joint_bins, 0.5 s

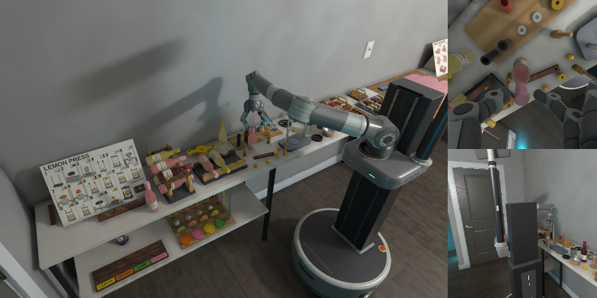R joints 25 71 -79 78 35 112 83, 360 -548 979, 6 13 -99, -77 64 3, 40, tips 0 -33 176, 30 116 164, 0 30 178, -30 123 158. Torso joints 776. Base. Camera 1191 566 1906, -39 -68 -62, -86 50 -1

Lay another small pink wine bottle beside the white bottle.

128 128 128 128 128 128 128 7 128 145 124 128 128 128 128 106 122 128 125 131 128 128 128 128
